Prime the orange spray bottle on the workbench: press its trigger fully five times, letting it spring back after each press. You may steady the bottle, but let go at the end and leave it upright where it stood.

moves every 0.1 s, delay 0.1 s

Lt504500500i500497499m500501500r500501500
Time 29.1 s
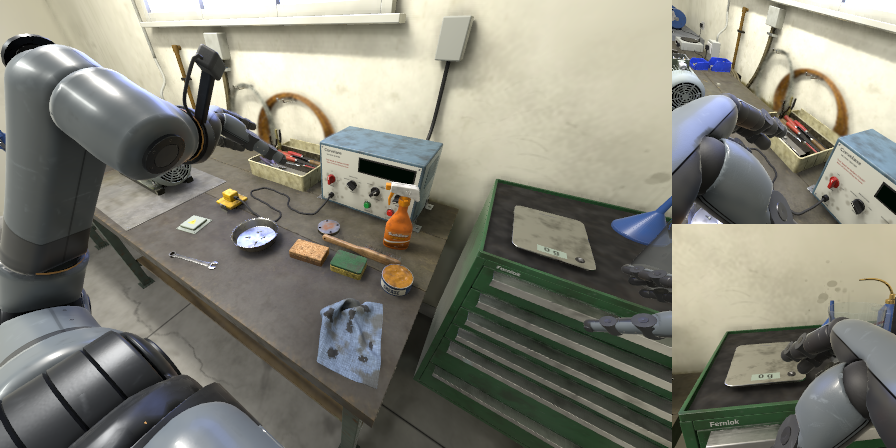C539 R609579303480569570579470553096t517487622i529606624m506607625r482607621e610588174 L470537355558557558563514424096t517513622i529394624m506393625r482393621e398579295

Lt516492501i501494497m500514501r501509502
Lt516483503r501514503
Lt514470503i501494497m500513501r501514502
Lt506469501m500514499r501514501
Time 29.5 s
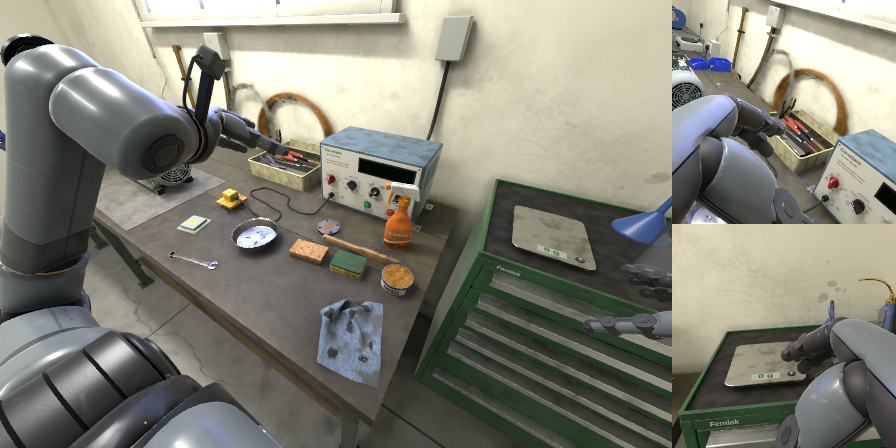C539 R609579303480569570579470553096t517487622i529606624m506607625r482607621e610588174 L470537355558557558563514424087t531502624i529392623m506405626r483403623e398579295

Lt503466496m500514499r501514501
Lt501467492i501494497m500513498r501514500
Lt501468489m500513497r501514499
Lt500471485i501494497m500513497r501514498
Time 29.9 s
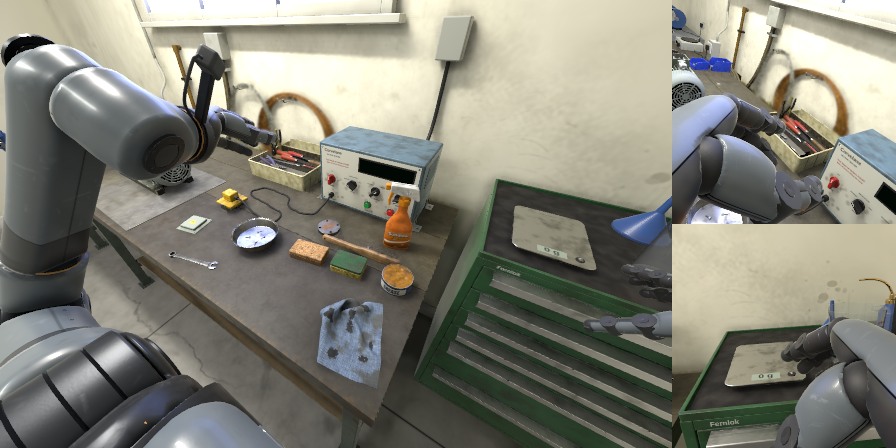C539 R609579303480569570579470553096t517487622i529606624m506607625r482607621e610588174 L470537355558557558563514424040t536462621i530389621m506421624r485420624e398579295

Lt500473482i501494497m500513496r501513497
Lt499476479m500512495r501513497
Lt499480480i501494497m500512495r501513496
Lt499486485i501494497m500511494r501512495
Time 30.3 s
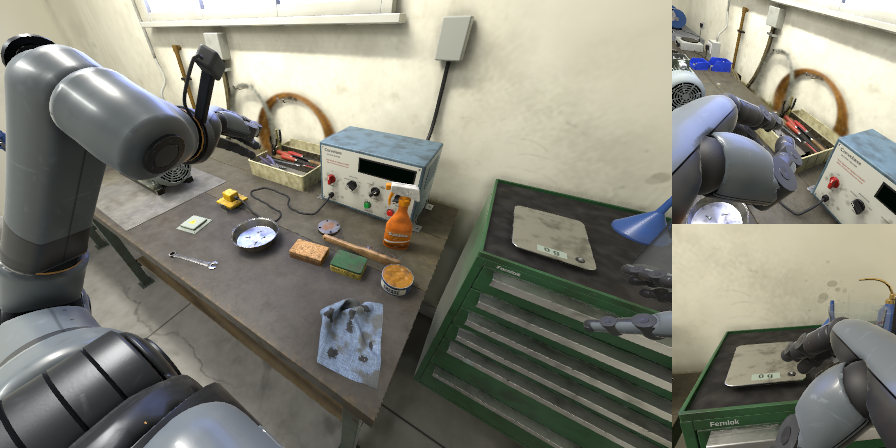C539 R609579303480569570579470553096t517487622i529606624m506607625r482607621e610588174 L470537355558557558563514424002t535429600i530385619m506437619r486436621e398579295

Li501495497m500511494r501512495
Li501495497m500510493r501511494e496496496
Li501495497m500510493r501511494e490490490
Lt500499500i501495496m500509492r501511493e487484486
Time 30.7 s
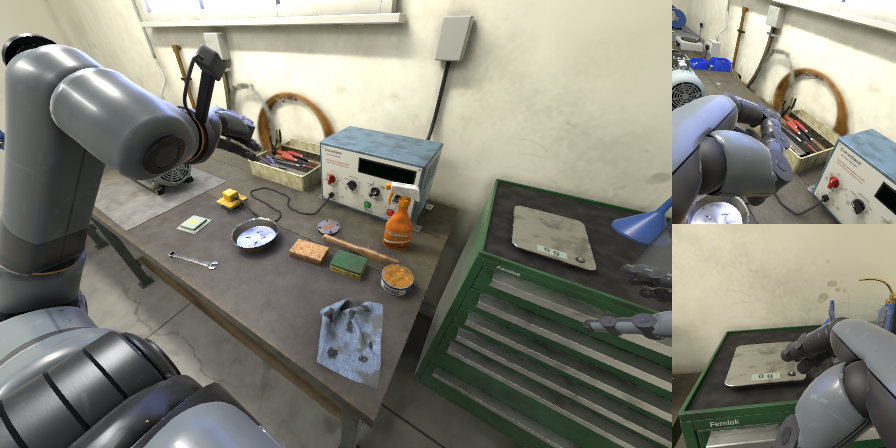C539 R609579303480569570579470553096t517487622i529606624m506607625r482607621e610588174 L470538355558557558563513424000t535419588i531380617m506450611r487451614e397579294

L499499499t500500501i501495496m500509492r501510492e488483485
Li501495496m500508491r501510492e489483485
R498499504500499500500t500505501i499495501m500495500r500495500 L501503503502502501500t500500501i501495496m500507491r501509492e490489483
R493497511499498500500t500511502i499489501m500489500r501489500 L505509507504505502500t500500499m500507491r501508491e493499483
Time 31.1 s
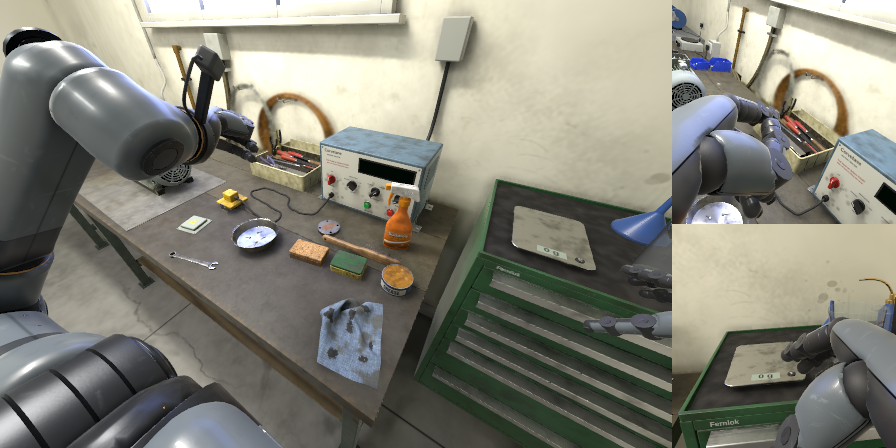C539 R609579303480569570579470553096t517487622i529606624m506607625r482607621e610589174 L469538355558557558563513424000t535419589i531377615m506460602r488462606e392572288

R488494519498497500500i499489501m500488500r501488500 L508515513506508504500i501495496m500506490r501508491
R484493526497495501500t500512501i499488500m500488500r501489500 L511521518508511506500m500506490r500507490
R482492531497494501500t500504500i500499500m500499500r500495500 L513526521510514507500m500505490r500506490
R482491531498494501500t500514501i500494501m500498500r500496500 L514527521511515507500i501495496m500504491r500504492
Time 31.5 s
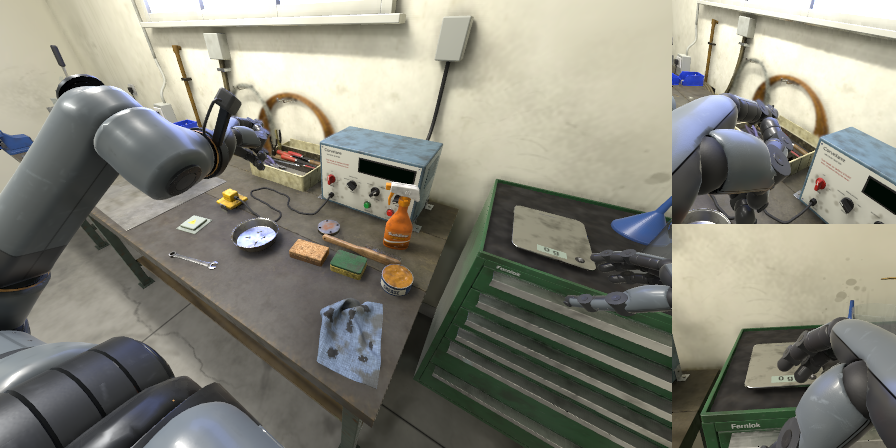C539 R603577312475571566576472559075t517501624i528592625m506593625r483593621e615587184 L474545361562556555550526418000t535419588i531375613m506468589r489474593e390574281

R481491530498494501500t500501500i500498500m500496500r500497500e507500542 L514527520511514506500m500502493r500502493
R481492530497494501500t500503500i500497500m500498500 L514526519511514506500i501495496m500500494r500501495
R481492532497494501500t500513499i499492500m500495500 L514527520511514507500i501495496m500499496r500500495
R481493532498494501500t500498500i500501500m500499500 L514528520510515507500m500498496r500500496
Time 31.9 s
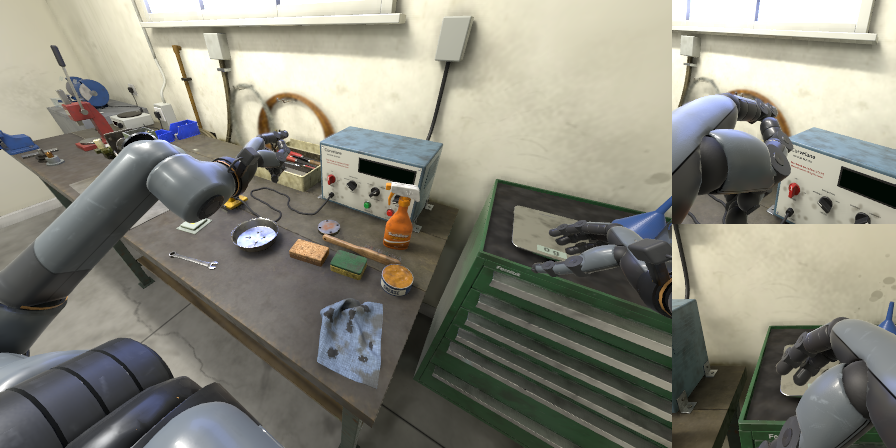C539 R595573325468573561571476566068t517506624i527589625m506591625r484590621e619586202 L480556369568554550529543414000t535419588i531373612m506471580r489476584e390580276

R480493531498494501500t500509500i500494500m500494500 L514528519510515507500i501495496m500498497r500499496
R481493531498494501500t500492499i500504499m500499500e496497539 L513527519511514507500i501495496m500498497r500499496
R481493531498494501500e494497538 L514528518511514507500i501495496m500498497r500499496
R481494531497494501500m500502500e492495538 L514528518511515506500i501495496m500498497r500499496
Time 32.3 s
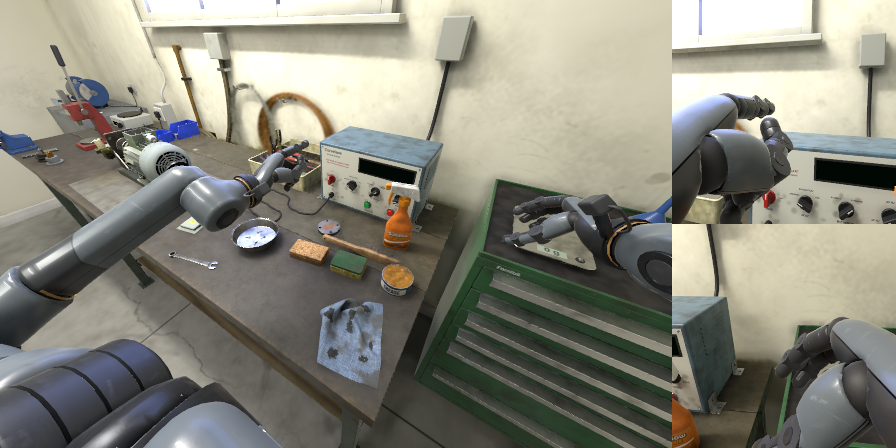C539 R587571338462575555565479573060t517510624i527586625m506587625r484589621e619584219 L487567377572554543505558419000t535419588i532368608m506468575r489476579e389575277

R481495531497494500500 L513528518510514506500i501496496m500498497r500499496
R481496532498495501500 L514528517510514507500i501496496m500498497r500499496
R482496530498495501500 L515527515510514506500i501496496m500498497r500499496
R484497527498495501500 L513524513509513505500i501496496m500498497r500498497
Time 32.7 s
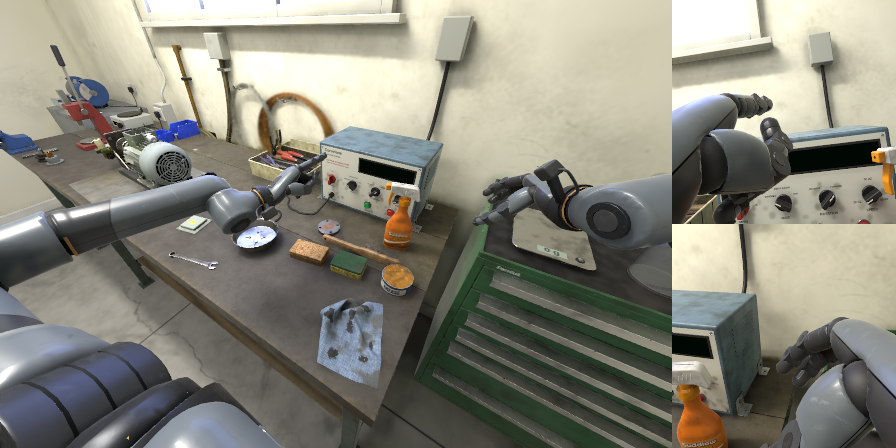C539 R578569352457576548558483579068t517505623i527589624m506589625r484589621e615581235 L493580384575556536482569429000t535419588i532365605m506466571r488474574e390553289

R485498525499495500500 L511521511508511505500i501496496m500498497r500498497
R485498524499496500500 L510521511508511506500i501496495m500498497r500498497e514502523
R485498523498496501500 L510523511508511506500i501496495m500497497r500498497e512516521
R484499525498496501500 L512526511508512506500i501496495r500498497
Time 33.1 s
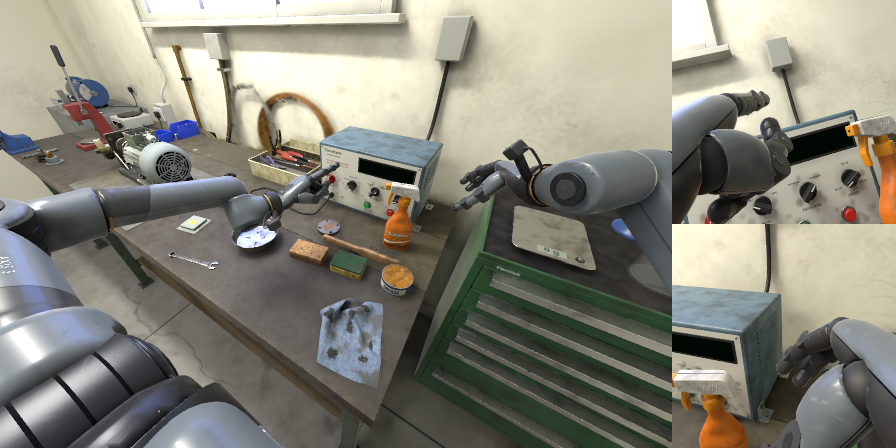C539 R571568363453577542553486584068t517505623i527589624m506589625r484589621e610577246 L497589389576558530466575443000t535419588i533361601m506463568r488472570e398548302

R483501529498495501500e481493526 L514528512508513506500m500497497r500498497
R482502531498494501500e478492528 L515529513509514507500r500498497e520519524
R481504532498494501500e476490527 L515530512510514507500i501496495r500498497e524515526
R482505530498495501500 L514529511510514507500r500498497e526510526
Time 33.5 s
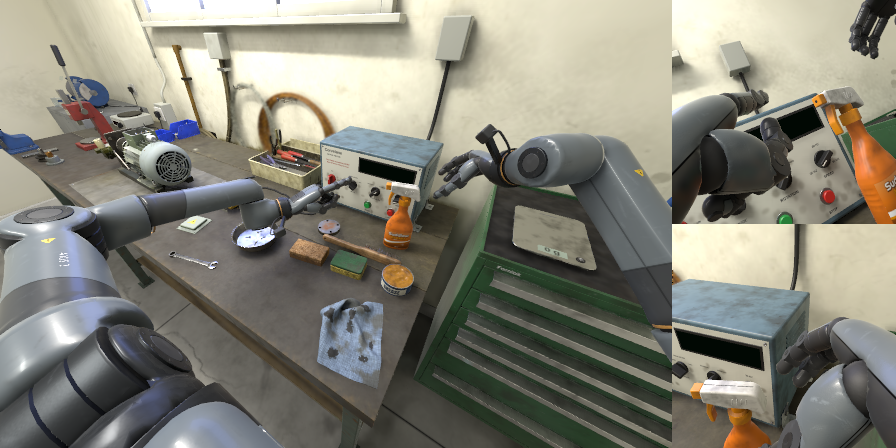C539 R563568375448578535545490589068t517505623i527589624m506589625r484589621e603573257 L503601395576561523449577462000t535419588i533359599m506460564r488469566e404557311

R484506526498496501500 L513527509509512507500i501496495r500498497e527507524
R487507522498496500500 L511521508508510506500i501496495r500498497e525502521
R490505516499497500500 L508516505506508504500r500497498e521500516
R494505510 L505510504503505503500i500498498r500497498e514501510
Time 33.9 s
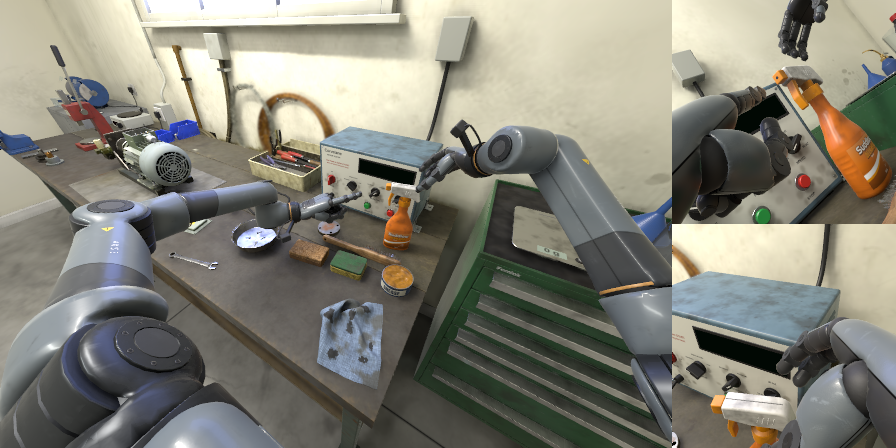C539 R557572385445579529539494592068t517505623i527589624m506589625r484589621e592568267 L508612399574565518438576482000t535419588i534356595m506460564r487467563e416561321

R497501504 L502504502r500497498e506500504
R500501500500500500500 Li500501501r500497498e501500500
L500499499i500502502
R500499499 L500499499501500500500i500502502r500499499
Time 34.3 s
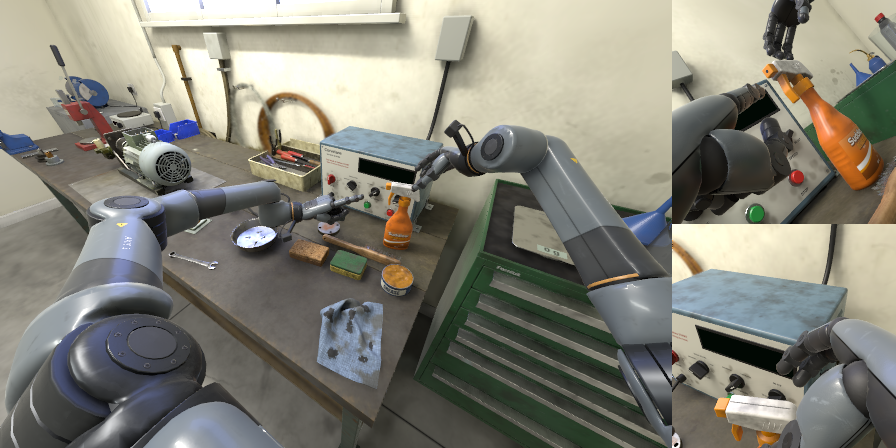C539 R556572387445579528539494592068t517505623i527589624m506589625r484589621e590567269 L508614400573566517436575485000t535419588i534355594m506460564r487463560e419561324

Li500502502
L500500500
R500504502t500506500i499494500m500496500r500496500
R501513506m500495500r500495500 L501500500e502497502
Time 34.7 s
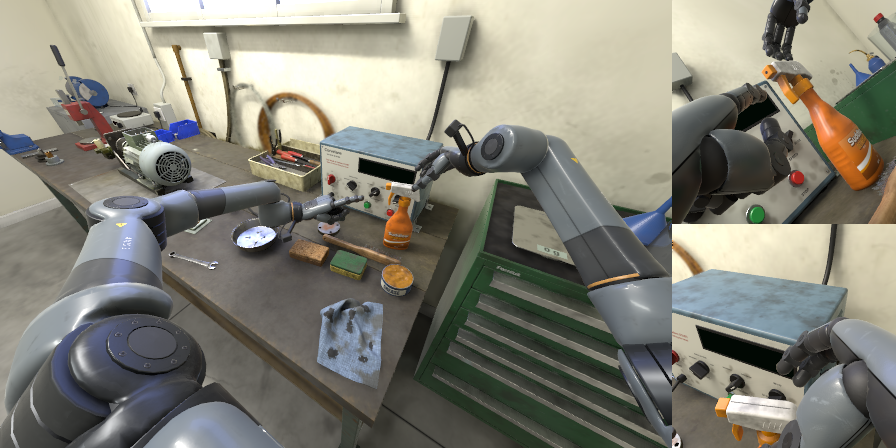C539 R556572387445579528539494592068t517505623i527589624m506589625r484589621e590567269 L509614399573566517436575485000t535419588i533358596m506460564r487462559e419561324

R500523510t500506500i499494500m500495500 L502500500e502496502
R498532512t500505500i499494500m500495500r500495500e492506502 L504500501e504497502
R496537510501500500500t500505500i499494500m500495500r500495500e494506501 L505501501e504498503
R494538507m500495500r500495500 L506501500e505498503
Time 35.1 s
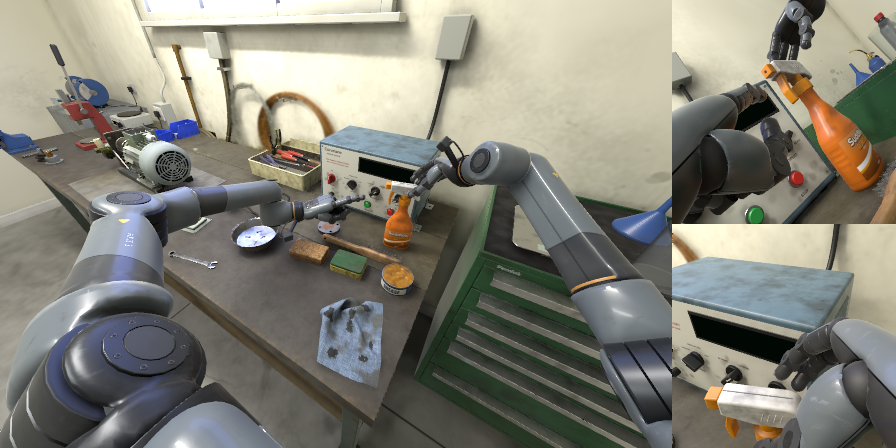C539 R555583391445579528538494592054t517512623i527581624m506583625r484583621e587568270 L510614400573566518436575485000t535419588i533358597m506460564r487462559e420560325

R494535505t500504500i500495500m500495500r500495500 L508501500e506499504
R495528504t500504500i500496500m500495500r500495500 L509500501e506500504
R496521503i500496500m500495500r500495500 L509501501e506500504
R497513502t500504500i500496500m500495500r500495500 L510501501e508500505
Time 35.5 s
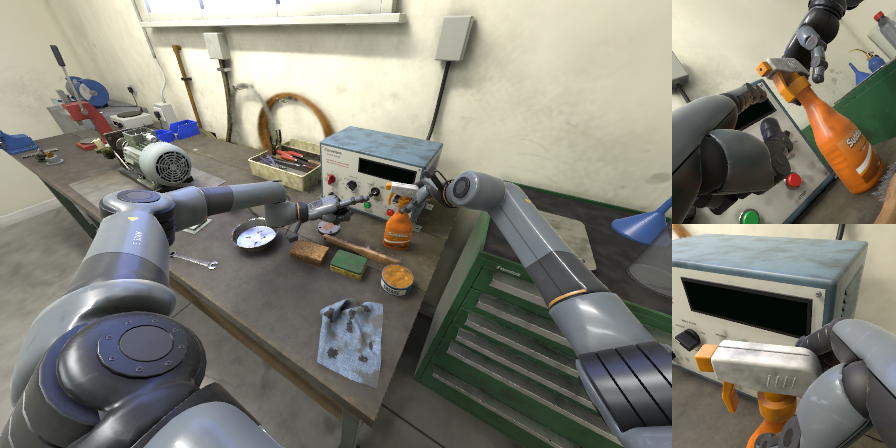C539 R553597394445579528538493592043t517516623i526575624m506576625r485577621e584573270 L513615400573566517436575485000t535419588i533358597m506460564r487462559e423560326

R498508500t500504500i500496500m500495500r500495500 L511501501e507501504
R500505499t500504500i500501500m500495500r500495500 L511501501e507501504
R500504500t500504500m500495500r500495500 L510502501e507501504
R500501500t500504500m500495500r500495500 L510501502e508499504
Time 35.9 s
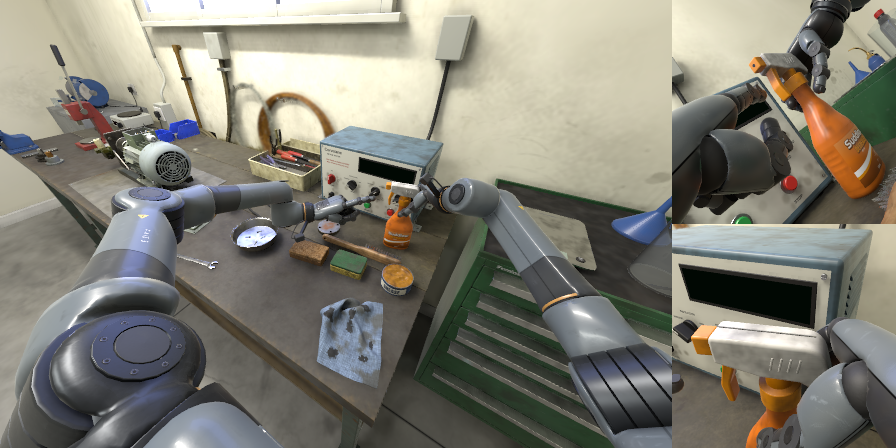C539 R552600394445579529538493592035t517521623i526573624m506570625r485571621e582574270 L517615401573566517436575485000t535419588i533358597m506460564r487462559e426559328

R500501500t500504500m500495500r500495500 L509501501e509499505
Rt500504500m500499500r500495500 L508501500e506499503
R500502499t500504500r500495500 L507501501e506499503
R499503500t500504500r500495500 L506500501e506498503
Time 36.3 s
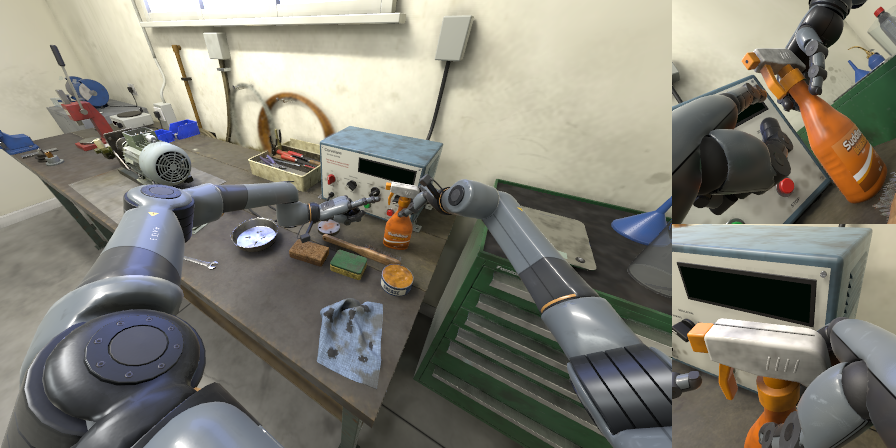C539 R552601394445579529538493592030t517525623i526575624m506567625r486565621e582575270 L521616401573566517436575485000t535419588i533358597m506460564r487462559e429559330

R500504500t500504500r500495500 L505500500e504499502
R499504500t500504500r500495500 L503500500e504497502
R499505499t500508498i500495500m500496499r500504500
Rt501520493i499489498m500492497
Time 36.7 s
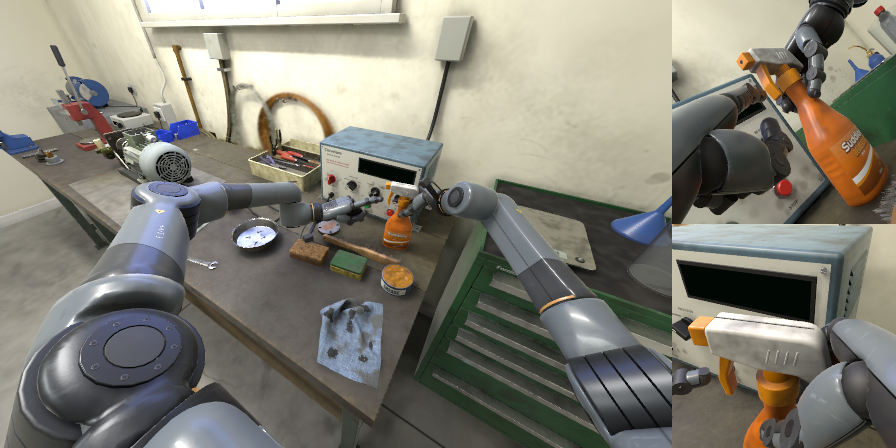C539 R552602394445578529538493592028t517527624i526575624m506569625r486561622e582575270 L523616402573566518436575485000t535419588i533358597m506460564r487462559e431559331

R500504500t503530488i499483496m500489496 L500501500
Ri499487497m500488496
Rt502529489m500486496r500495498
hold
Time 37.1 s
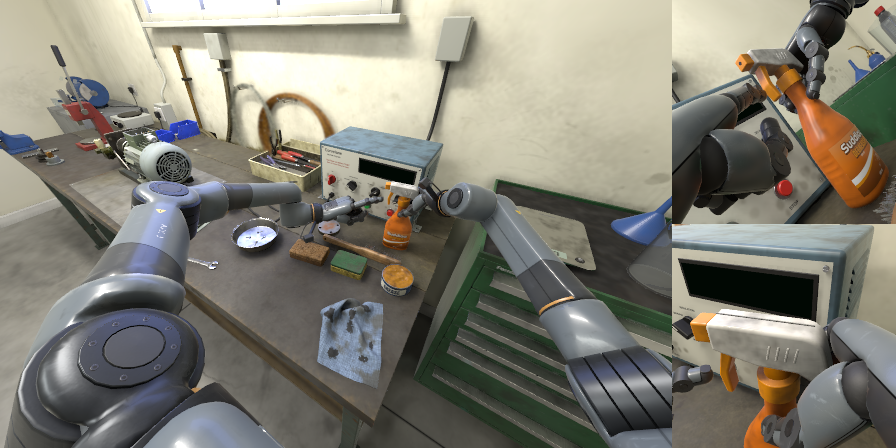C539 R552602394445578529538493592022t518530623i525568624m506569625r486566621e582576270 L523616402573566518436575485000t535419588i533358597m506460564r487462559e431559331

hold
L501500501
hold
hold
hold
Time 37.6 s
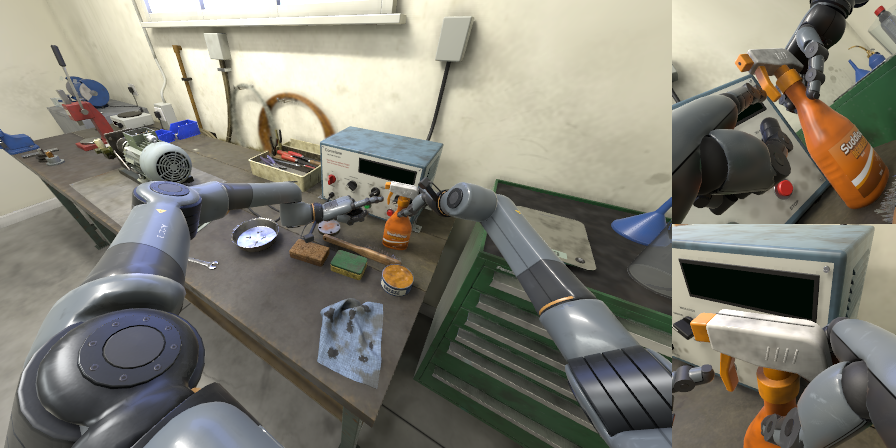C539 R552602394445578529538493592021t518530623i525568624m506568625r486562620e582575270 L523616402573566517436575485000t535419588i533358597m506460564r487462559e432559331

L509501498
L518501496e509497504
L524500494e511498505
L526500493e510500504
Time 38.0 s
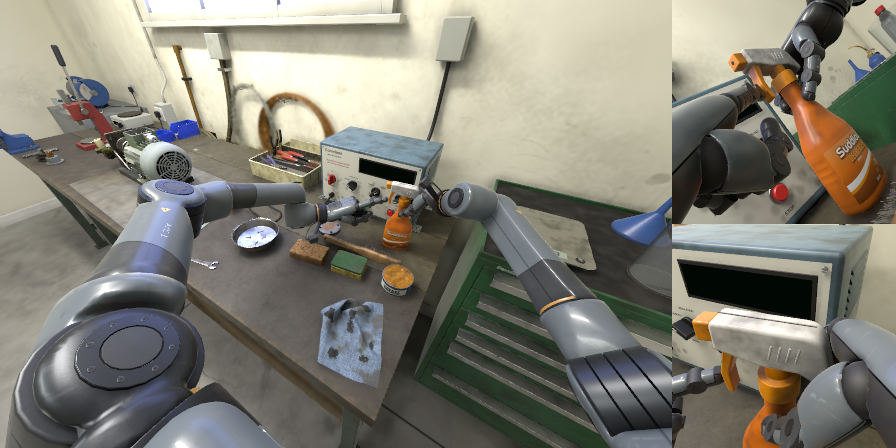C539 R553602394445578529539493592021t518531623i525568624m506568625r486561620e582575270 L527616401574565518436576485000t535419588i533357596m506460564r487462559e433558332

L520500494e506500502
Li500500501e504500502
Li500501501
Rt501528488m500486495 L507499497500501502500i500501501
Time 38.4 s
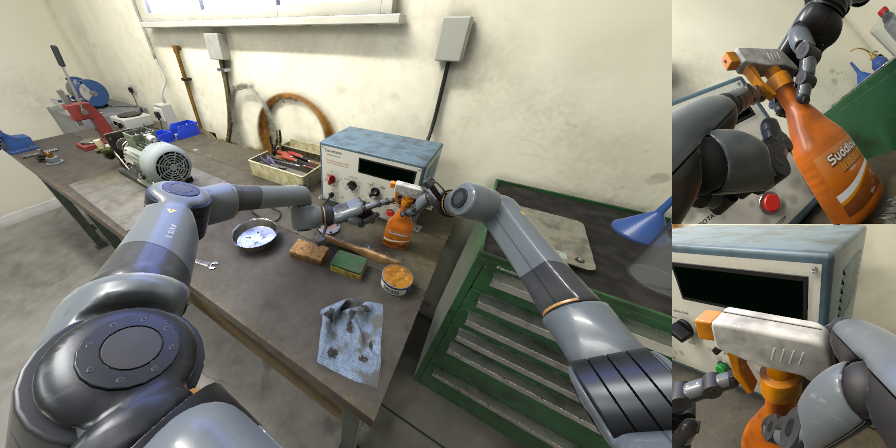C539 R554602394444578530539493592021t518531623i525568624m506569625r486561619e583575270 L531616400575564518438577484000t535419588i533357597m506460564r487462559e435559333

hold
R494505500499499499500 L505500498
L492500503i500499499
L478500508
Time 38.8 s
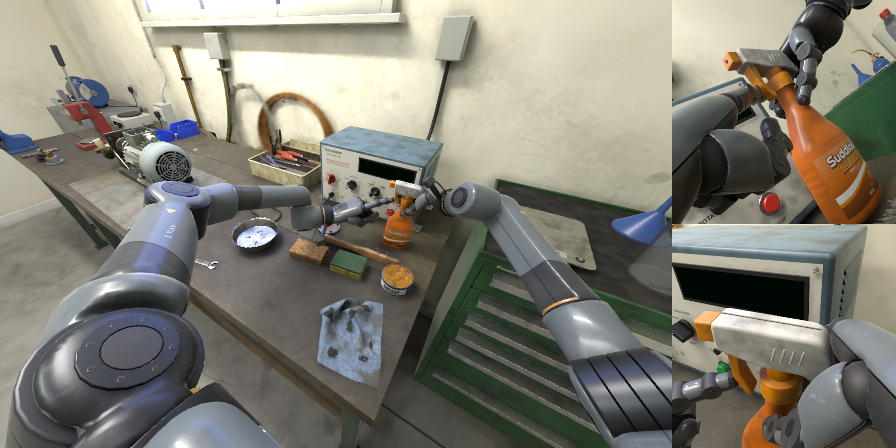C539 R553601394444577529539493592021t517531623i525568624m506569625r486562620e583576270 L531616400575563517439577484000t535419588i533358597m506460564r487462559e435560333

L477500509i500499498
L483501507i500500499
R501504500 L493501503i500500501
Li500500501
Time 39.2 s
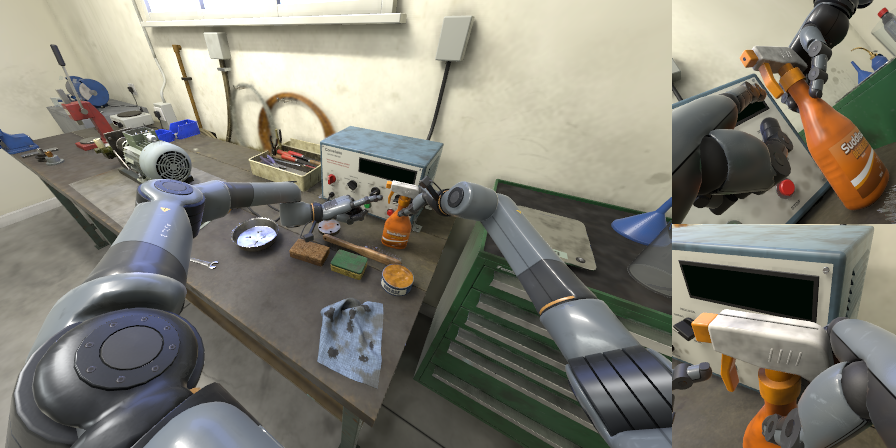C539 R552602394445578529538493592021t517531623i525568624m506569625r486561619e582575270 L523616402574565517437576485000t535419588i533357595m506460564r487462559e433558332

hold
L500500500i500500499
R501504500 L502500500i500497496
L511500497
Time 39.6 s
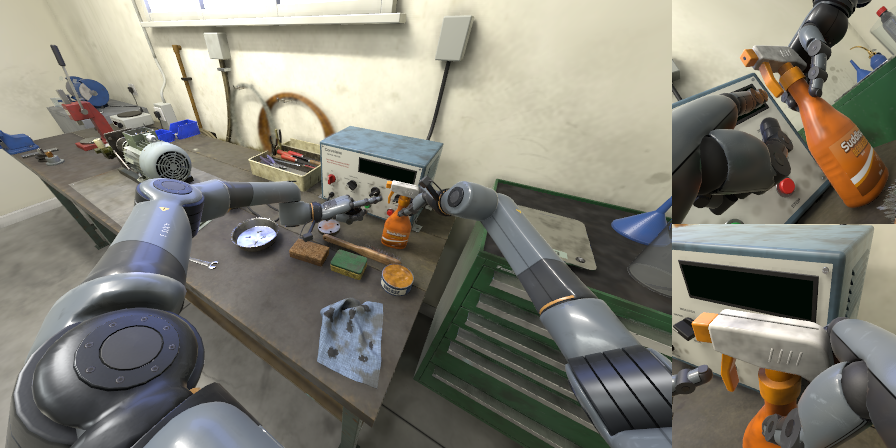C539 R552602394445578529538493592021t517531623i525568624m506569625r486561619e582575270 L522616402574565517437576485000t535419588i533358598m506460564r487462559e433558332

L521499494
L527499492
L526500492i500497496
L519499493i500496495
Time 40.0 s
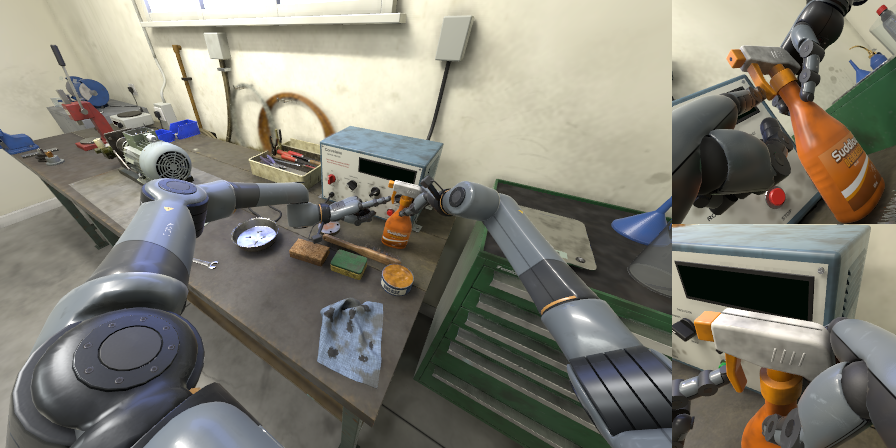C539 R553601394444578529539493592021t517531623i525568624m506569625r486561619e582575270 L530616400574565517437576484000t535419588i533356596m506460564r487462559e434558333

L511498496
Li500497495
Li500497495
R493505500 L505497498
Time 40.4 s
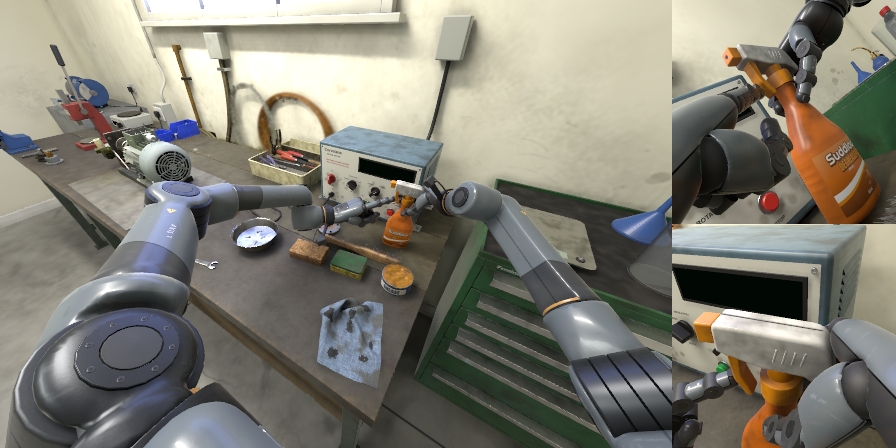C539 R554601394444577529539494592021t517531623i525568624m506569625r486562620e583576270 L532616400575564517438577483000t535419588i534355594m506460564r487462559e435560333

L491497502i500500499
L477497506i500501501
L477498506i500503504
L482501506i500504505
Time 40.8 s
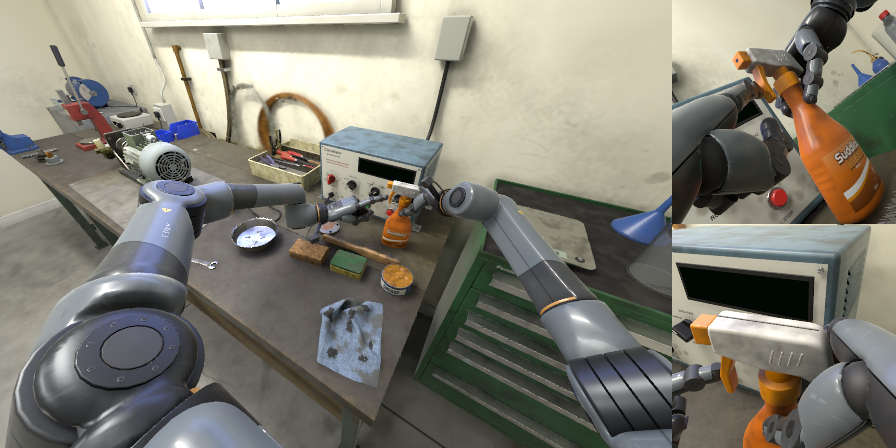C539 R552602394444578529538493592021t517531623i525568624m506569625r486562619e582576270 L526615401575564517438577484000t535419588i534356594m506460564r487462559e433559332

L492501504i500502502
hold
Li500499499
L500500500i500499500
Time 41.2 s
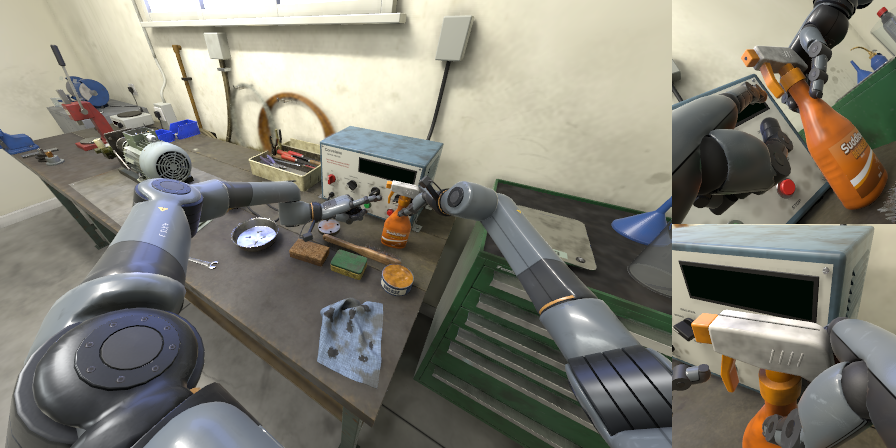C539 R552602394445578529538493592021t517531623i525568624m506569625r486562619e582575270 L522615402574565517437576485000t535419588i533358597m506460564r487462559e432558332

L502500500
L511500497
L522500493
L527500492
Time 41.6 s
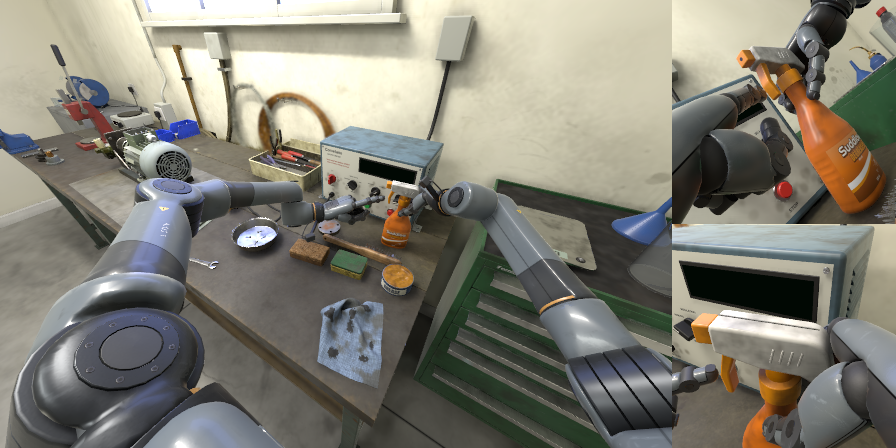C539 R552602394445578529538493592021t517531623i525568624m506569625r486562619e582575270 L525615401574565517437576485000t535419588i533357597m506460564r487462559e433558332

L526500492
L520499493i500500499
Li500499498
R493505501 Li500498497
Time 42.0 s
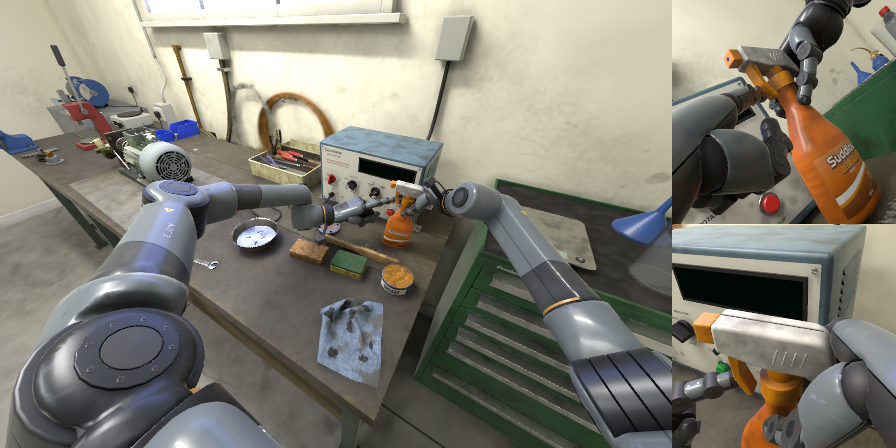C539 R554601394444577529539494592021t517531623i525568624m506569625r486562620e583576270 L532615399575564517438577483000t535419588i533358597m506460564r487462559e434559333

Li500497496
L505499498i500496495
L491499502i500497497
L477498506i500499500
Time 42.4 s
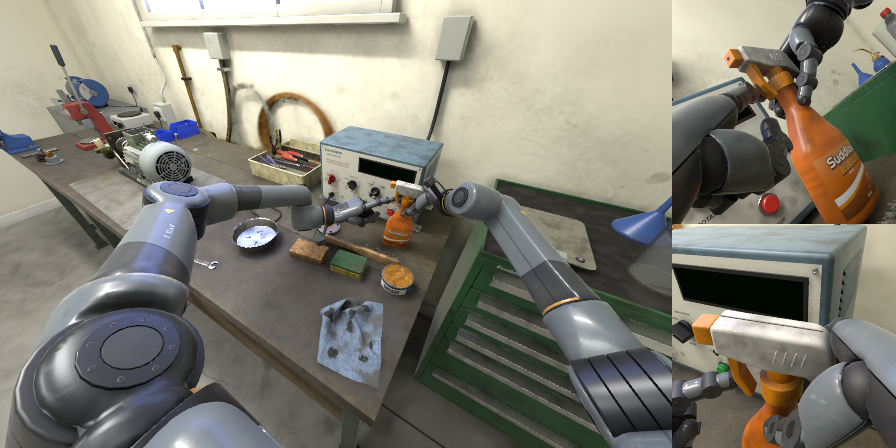C539 R553601394444577529539493592021t516530623i525568624m506569625r486562620e583576270 L531616399575564517438577483000t535419588i533358596m506460564r487462559e434559333

L476498506i500502503
R498505500 L482501506i500502502
L491501503
Li500499499
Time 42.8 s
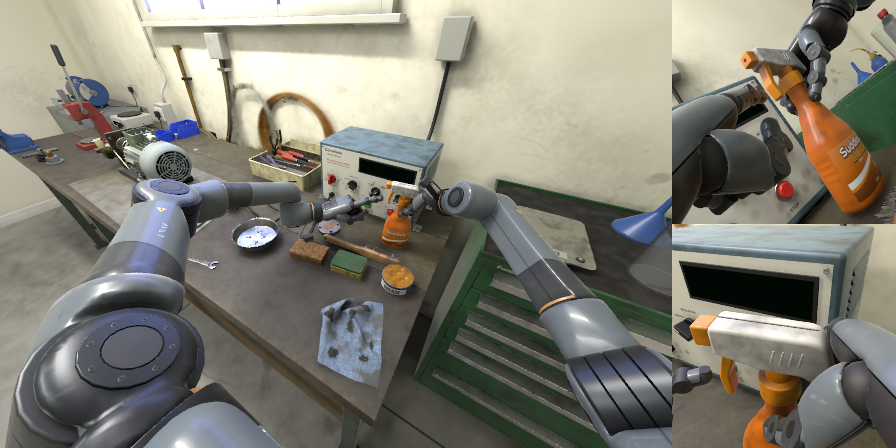C539 R552602394445578529538493592021t516530623i525568624m506569625r486562619e582575271 L523615402574565517437576484000t535419588i533359598m506460564r487462559e432558332

Li500499499
hold
L502501500
L512500497
L523500494
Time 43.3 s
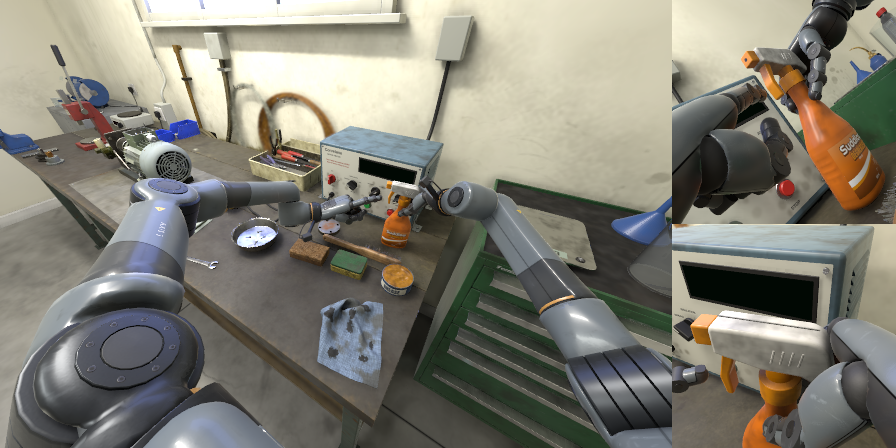C539 R552601394445578529538493592021t516530623i525568624m506569625r486562619e582575270 L522615402574565517436576485000t535419588i533357596m506460564r487462559e431557332

L528500492e510498504
R501505500 L526500492
L520499494i500500501
Rt504528489m500485495r500498499
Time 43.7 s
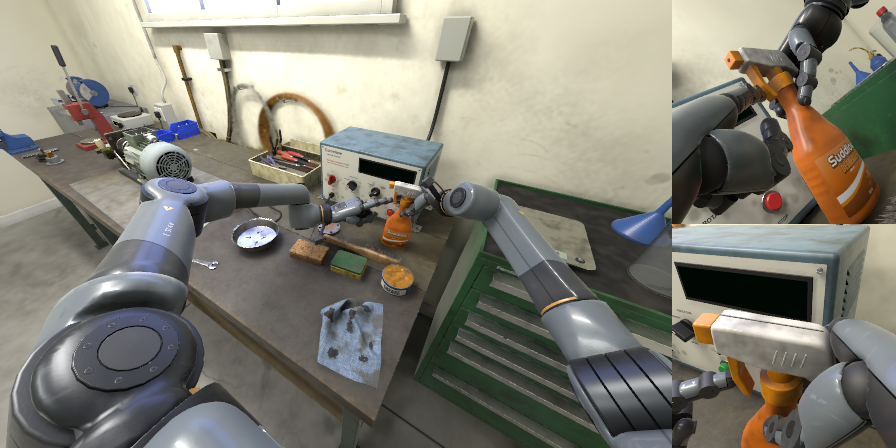C539 R553602394444578529539493592021t516530623i525568624m506569625r486561620e582576270 L531616399574565517437576484000t535419588i533358597m506460564r487462559e434558333

Rt504529488i499488496m500487496r500499500 Li500499499
Li500498496
L505498497i500496495
L491499502
